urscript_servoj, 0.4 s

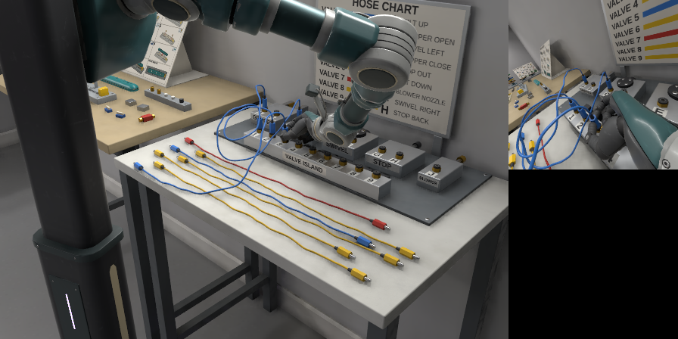R joints 46 64 -94 89 19 26 104, 465 -167 62, -9 84 -53, 99 13 4, 0, tips 19 37 104, 19 59 108, 6 46 63, -10 43 55, -22 42 51. Torso joints 839. Base. Camera -656 -643 600, 79 39 -46, 43 -90 -2
servoj([0.8013, 1.1210, -1.6358, 1.5464, 0.3270, 0.4471, 1.8095])
rq_move(255)
set_thumb([0.019, 0.037, 0.104])
set_index([0.019, 0.059, 0.108])
set_middle([0.006, 0.046, 0.063])
set_ring([-0.010, 0.043, 0.055])
set_little([-0.022, 0.042, 0.051])
set_torso([0.839])
set_base([0.000, 0.000, 0.0000])

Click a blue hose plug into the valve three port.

servoj([0.8037, 1.1291, -1.6428, 1.5601, 0.3239, 0.4339, 1.8159])
set_thumb([0.019, 0.040, 0.103])
set_index([0.020, 0.054, 0.106])
set_base([0.000, 0.000, 0.0001])
